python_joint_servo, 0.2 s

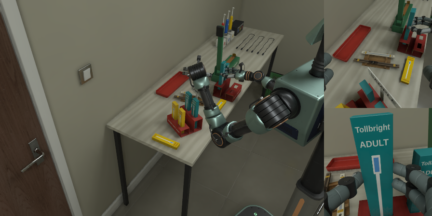R joints 13 16 85 58 -26 49, 710 -280 177, 94 27 -20, 27 -96 -3, 35, tips 0 -26 146, 12 25 147, -12 26 146. L joints 31 -2 115 36 -97 60, 601 85 356, 58 -61 -54, -75 -65 -7, 122, tips 0 70 145, 12 -69 147, -12 -69 147. Torso joints 801. Base. Camera -312 1031 1130, 63 -48 -61, -61 -79 0
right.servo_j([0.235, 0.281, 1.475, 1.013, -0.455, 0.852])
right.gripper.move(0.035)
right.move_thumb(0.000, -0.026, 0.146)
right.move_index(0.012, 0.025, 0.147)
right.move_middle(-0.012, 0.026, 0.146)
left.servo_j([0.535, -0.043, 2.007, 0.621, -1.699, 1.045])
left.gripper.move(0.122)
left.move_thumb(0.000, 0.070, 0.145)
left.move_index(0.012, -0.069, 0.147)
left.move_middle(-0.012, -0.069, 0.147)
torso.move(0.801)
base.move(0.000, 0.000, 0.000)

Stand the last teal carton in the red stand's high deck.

right.servo_j([0.233, 0.261, 1.392, 1.152, -0.412, 0.678])
right.gripper.move(0.020)
right.move_thumb(0.000, -0.015, 0.143)
right.move_index(0.012, 0.018, 0.146)
right.move_middle(-0.012, 0.016, 0.144)
left.move_thumb(0.000, 0.071, 0.145)
left.move_middle(-0.012, -0.070, 0.147)
